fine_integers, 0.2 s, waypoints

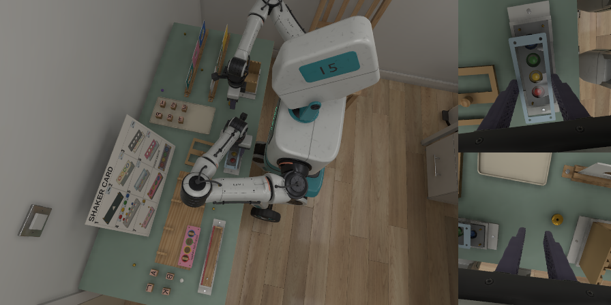R 329 -144 106, 0 1 -100, 7 -100 -1, 32. L 270 70 53, 0 1 -100, -100 -5 0, 58. Base. Camera 223 479 1191, 5 -33 -94, -97 -25 3
32881,-14419,10556,-31309,-1174,-77,3243,26960,6953,5301,-22696,21605,70,5754,0,0,0

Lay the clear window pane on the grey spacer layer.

33025,-14836,10207,-31383,-1158,-85,3243,26224,5104,4195,-22747,21651,-43,5486,-11,6,-1
